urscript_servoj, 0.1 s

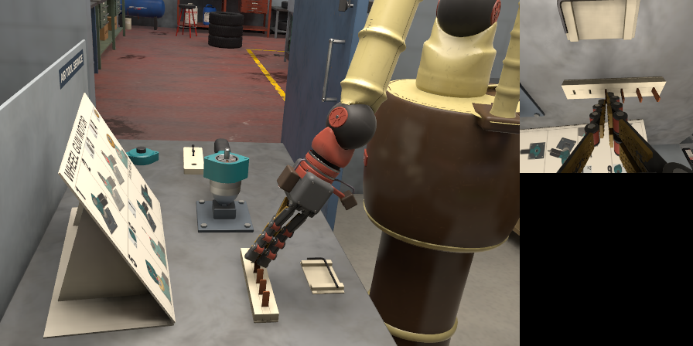R joints -58 9 81 63 -80 19 117, 417 450 60, 46 14 -88, -28 96 1, 2. Torso joints 408. Base. Camera 364 1201 527, 8 -92 -39, -99 -12 8
servoj([-1.0093, 0.1614, 1.4159, 1.1027, -1.3912, 0.3285, 2.0470])
rq_move(252)
set_torso([0.408])
set_base([0.000, 0.000, 0.0000])

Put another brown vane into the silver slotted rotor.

servoj([-1.0094, 0.1573, 1.4106, 1.1104, -1.3869, 0.3288, 2.0423])
rq_move(255)
set_base([0.000, 0.000, -0.0001])
